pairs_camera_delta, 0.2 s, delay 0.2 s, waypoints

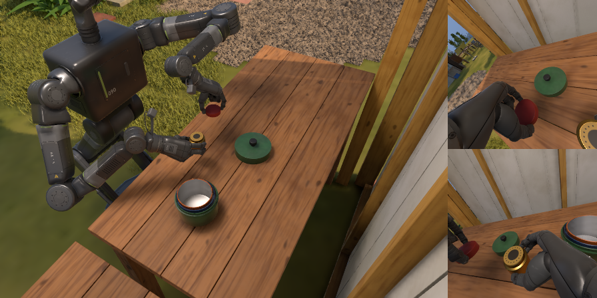R -102 -23 1149, 50 -12 86, 81 41 -41, 49, tips 15 14 124, 24 79 126, 6 77 125, -10 43 56, -22 42 51. L -40 -150 1189, 2 68 74, -96 22 -18, 35, tips 15 -12 124, 15 -80 125, 6 -45 62, -10 -43 56, -22 -42 51. Base. Camera 1792, -3 -68 -73

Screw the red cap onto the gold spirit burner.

R: position x=-6 y=+46 z=+63 rotation rx=+0.0 ry=-0.3 rz=-0.3 grip=-14 thumb thumb_x=+4 thumb_y=+42 thumb_z=-13 index index_x=-2 index_y=-24 index_z=-5 middle middle_x=+0 middle_y=-21 middle_z=-6 ring ring_x=+0 ring_y=+0 ring_z=+0 little little_x=+1 little_y=-1 little_z=+0 | L: position x=-47 y=+88 z=-14 rotation rx=-0.2 ry=-12.3 rz=-13.4 grip=-15 thumb thumb_x=-1 thumb_y=-13 thumb_z=-2 index index_x=+1 index_y=+14 index_z=-2 middle middle_x=+0 middle_y=+1 middle_z=+1 ring ring_x=+0 ring_y=+0 ring_z=+0 little little_x=+0 little_y=+0 little_z=+0 | base forward=+1 left=-1 turn_left=+0.0
